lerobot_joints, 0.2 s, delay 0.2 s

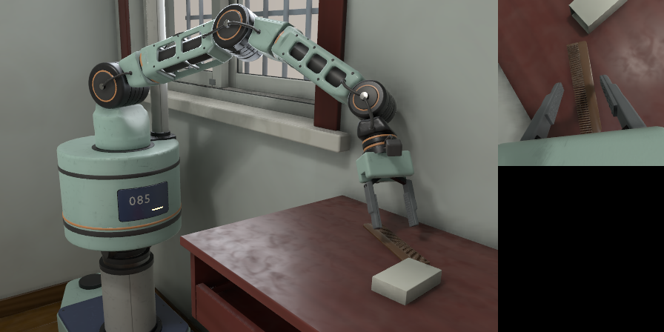R joints -28 65 -24 54 -2 39 48, 840 171 36, 50 -23 -84, -42 -91 0, 58. Torso joints 55. Camera 1332 -500 350, -78 57 -26, 58 81 1
{"j1.pos": -28.2, "j2.pos": 65.5, "j3.pos": -24.3, "j4.pos": 54.1, "j5.pos": -2.4, "j6.pos": 38.7, "j7.pos": 48.4, "grip.pos": 72, "t1.pos": 54.6}

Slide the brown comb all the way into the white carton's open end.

{"j1.pos": -28.2, "j2.pos": 66.9, "j3.pos": -24.3, "j4.pos": 53.9, "j5.pos": -2.3, "j6.pos": 37.5, "j7.pos": 49.0, "grip.pos": 60, "t1.pos": 54.6}
